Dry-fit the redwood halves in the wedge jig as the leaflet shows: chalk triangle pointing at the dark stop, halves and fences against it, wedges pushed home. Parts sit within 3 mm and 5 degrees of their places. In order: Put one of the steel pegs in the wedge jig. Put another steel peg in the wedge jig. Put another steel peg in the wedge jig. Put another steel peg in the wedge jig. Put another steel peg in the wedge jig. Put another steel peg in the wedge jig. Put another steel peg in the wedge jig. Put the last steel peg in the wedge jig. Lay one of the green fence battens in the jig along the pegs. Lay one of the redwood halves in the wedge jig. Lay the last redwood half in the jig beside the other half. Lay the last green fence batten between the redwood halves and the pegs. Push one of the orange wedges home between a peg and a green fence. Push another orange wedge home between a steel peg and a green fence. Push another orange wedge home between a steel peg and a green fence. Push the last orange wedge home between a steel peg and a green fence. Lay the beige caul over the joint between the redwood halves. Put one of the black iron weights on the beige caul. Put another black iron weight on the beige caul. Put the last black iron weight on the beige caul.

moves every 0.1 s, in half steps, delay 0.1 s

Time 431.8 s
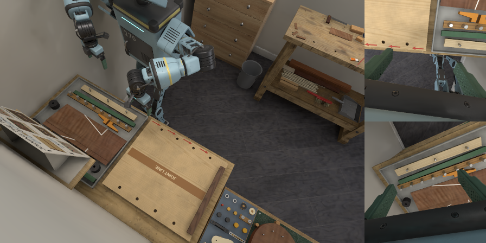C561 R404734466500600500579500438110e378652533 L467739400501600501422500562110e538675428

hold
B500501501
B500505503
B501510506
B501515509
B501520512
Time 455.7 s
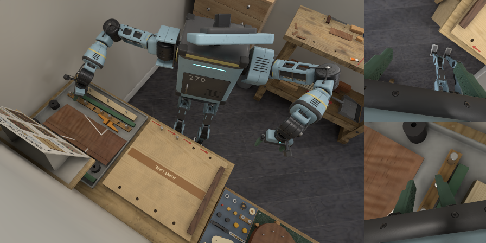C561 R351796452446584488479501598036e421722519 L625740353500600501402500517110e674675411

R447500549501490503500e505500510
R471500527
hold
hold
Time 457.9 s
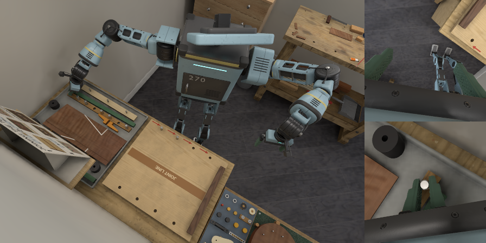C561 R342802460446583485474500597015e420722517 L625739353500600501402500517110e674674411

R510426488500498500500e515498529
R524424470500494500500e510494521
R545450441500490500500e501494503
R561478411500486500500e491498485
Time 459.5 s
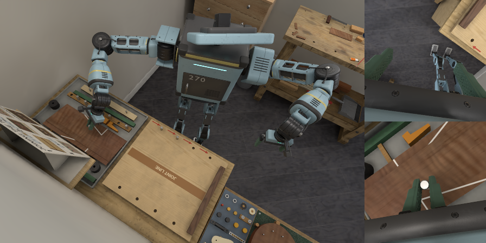C561 R396788387456583465437500578015e412717479 L625739353500600501402500517110e674674411

R573502400498484499500
R573502400498484499500
R575502401500484500500e524494399
R575504401500484500500e531494399
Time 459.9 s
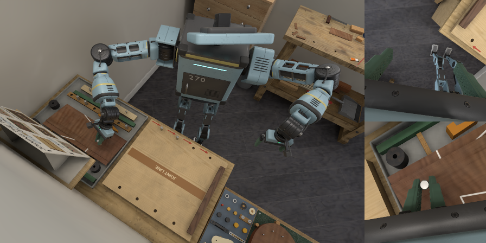C561 R412789365461583460428500570015e415717457 L625739353500600501402500517110e674674411

R573502400500484500500e536498402
R573504400500484500500e543504406
R573506400500482500500e550508411
R573502400497482501500e558508413
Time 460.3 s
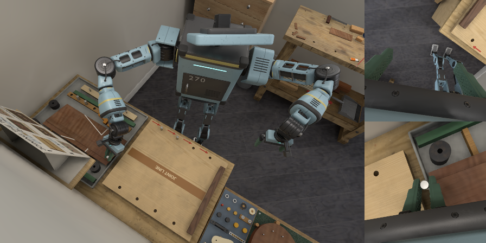C561 R429790342467583455420500560015e425717436 L625739353500600501402500517110e674674411

R573506404499484502500
R571506408500486500500
R555518428498488499500
R535524453498492499500
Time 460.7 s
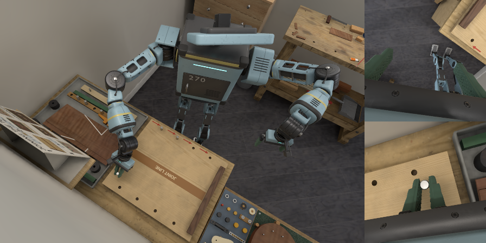C561 R444792323472583452414500551015e439721419 L625739352500600501402500517110e674674411

R513520480
hold
hold
hold
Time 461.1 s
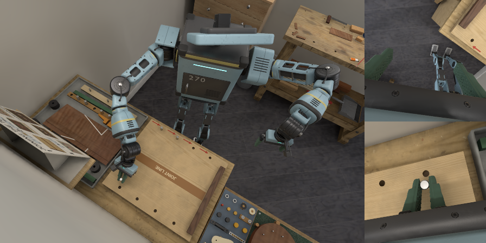C561 R445795320473583451413501550015e442723417 L625739353500600501402500517110e674674411

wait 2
R489508481
R480518464
R484522466
R490520479499500502500
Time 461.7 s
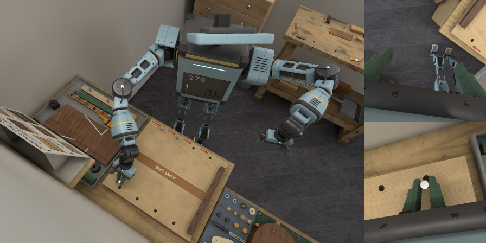C561 R443798315473583452413501550015e447727413 L625739353500600501402500517110e674674411

R496518491
R499520497
R500524500
R500530500
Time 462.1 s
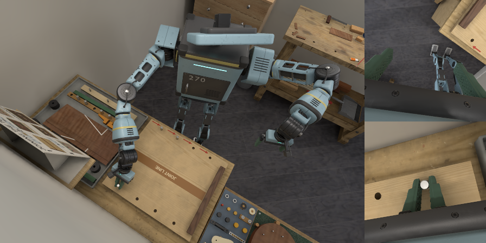C561 R442802313472583451413500550015e450730412 L625739353500600501402500517110e674674411

R500520500
hold
hold
hold
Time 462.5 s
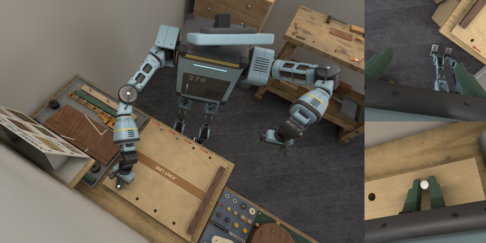C561 R442805313472583451413500550015e451732412 L625739353500600501402500517110e674674411

R500500500502500501521
hold
hold
R500500500
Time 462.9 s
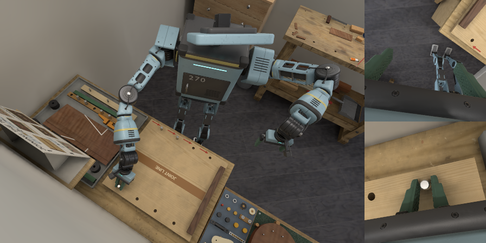C561 R442806313472583452413500550035e451732412 L625739353500600501402500517110e674674411

R500494500
R499466502
R492440512500502500500e467454515
R472446548501512498500
